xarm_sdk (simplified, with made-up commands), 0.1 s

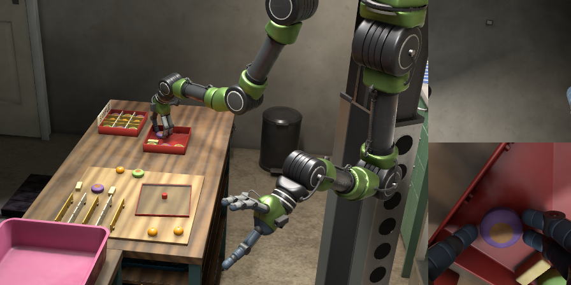R 327 -732 26, 0 0 -100, -29 96 0, 42, tips 0 -30 145, 12 29 146, -12 29 147. L 531 383 334, 94 34 0, 0 0 -100, 126, tips 0 75 145, 12 -74 147, -12 -74 147. Base. Camera 946 1251 1023, -35 -82 -45, -92 38 3
right.set_servo_cartesian([326.5, -731.7, 25.8, 179.9, 0.2, -163.1])
right.set_gripper_position(281)
right.move_thumb(0.0, -29.6, 145.2)
right.move_index(11.5, 28.8, 146.2)
right.move_middle(-11.5, 29.5, 147.1)
left.set_servo_cartesian([531.1, 382.8, 334.0, -89.7, -0.1, -70.0])
left.set_gripper_position(850)
left.move_thumb(0.0, 75.2, 145.4)
left.move_index(11.5, -74.0, 146.6)
left.move_middle(-11.5, -74.0, 146.6)
base.move(0.0, 0.0, 0.0)

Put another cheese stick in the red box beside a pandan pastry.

right.set_servo_cartesian([326.9, -731.6, 26.5, 183.5, 0.3, -163.1])
right.set_gripper_position(285)
right.move_thumb(0.0, -29.9, 145.2)
right.move_index(11.5, 29.1, 146.2)
right.move_middle(-11.5, 29.9, 147.0)
left.move_index(11.5, -74.1, 146.5)
left.move_middle(-11.5, -74.1, 146.5)
base.move(0.0, -0.1, 0.0)
